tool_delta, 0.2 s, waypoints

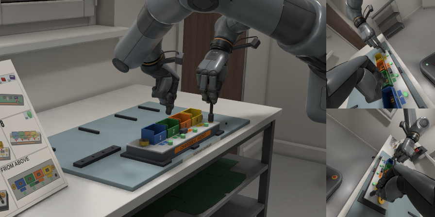R 155 361 1491, 1 100 0, -58 0 -81, 0, tips 16 41 123, 24 55 124, 6 57 124, -13 42 57. L 21 355 1330, 0 100 0, -40 0 -92, 0, tips 24 -44 81, 23 -47 124, 6 -44 75, -13 -40 67. Base. Camera 476, 1 26 97, 100 -4 0

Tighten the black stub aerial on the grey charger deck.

R502500500500499525500t502506498i500497499m500497498r500501499 L500500500t500500499i500500500m500500500r500500500 B500500500
